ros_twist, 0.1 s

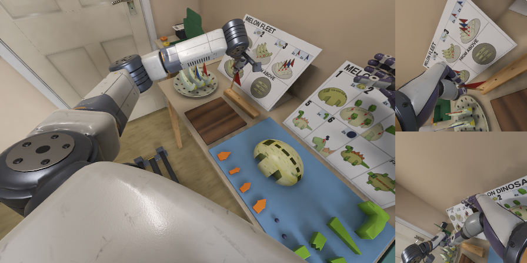R 600 -141 349, 30 95 -4, 95 -30 3, 96, tips 15 -12 123, 21 106 124, 4 106 125, -13 107 122, -28 104 102. L 692 199 175, 19 29 -94, -94 34 -8, 0, tips 15 -38 125, 16 -53 126, 6 -44 72, -10 -40 64, -21 -39 58. Base. Camera 111 37 559, 48 30 -83, 53 -85 0

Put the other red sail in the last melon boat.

right_twist: {linear: {x: 0.000, y: 0.000, z: 0.000}, angular: {x: 0.00, y: 0.00, z: 0.00}}
right_gripper: {position: 0.096}
right_thumb: {thumb_x: 0.000, thumb_y: 0.000, thumb_z: 0.000}
right_index: {index_x: 0.000, index_y: 0.000, index_z: 0.000}
right_middle: {middle_x: 0.000, middle_y: 0.000, middle_z: 0.000}
right_ring: {ring_x: 0.000, ring_y: 0.000, ring_z: 0.000}
right_little: {little_x: 0.000, little_y: 0.000, little_z: 0.000}
left_twist: {linear: {x: -0.016, y: 0.221, z: 0.028}, angular: {x: -0.02, y: 0.01, z: -0.12}}
left_gripper: {position: 0.000}
left_thumb: {thumb_x: 0.000, thumb_y: 0.000, thumb_z: 0.000}
left_index: {index_x: 0.000, index_y: 0.000, index_z: 0.000}
left_middle: {middle_x: 0.000, middle_y: 0.000, middle_z: 0.000}
left_ring: {ring_x: 0.000, ring_y: 0.000, ring_z: 0.000}
left_little: {little_x: 0.000, little_y: 0.000, little_z: 0.000}
cmd_vel: {linear: {x: 0.000, y: 0.000}, angular: {z: 0.00}}
